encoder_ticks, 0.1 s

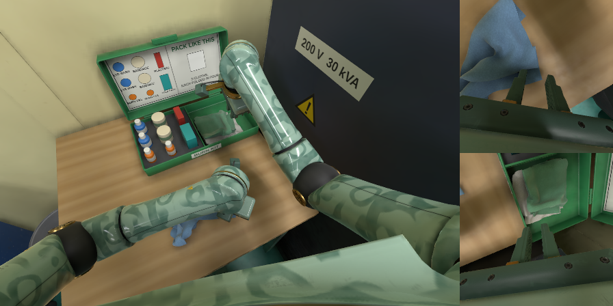R joints 42 -3 -21 86 52 -131 -33, 568 -110 165, 32 0 -95, 92 22 32, 17. L joints 41 6 -80 100 66 -114 87, 317 -60 39, 15 -9 -98, -56 -83 0, 32. Torso joints 371. Base. Head -11 56. Camera 124 -14 616, 55 -11 -83, -20 -98 0
2527,2019,1804,3030,2636,563,1668,17,2513,2113,1142,3187,2802,749,3041,32,371,0,0,2048,1918,2687

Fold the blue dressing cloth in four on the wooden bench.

2527,2019,1804,3030,2636,563,1668,17,2509,2113,1137,3174,2786,770,3025,32,371,0,0,2048,1919,2687
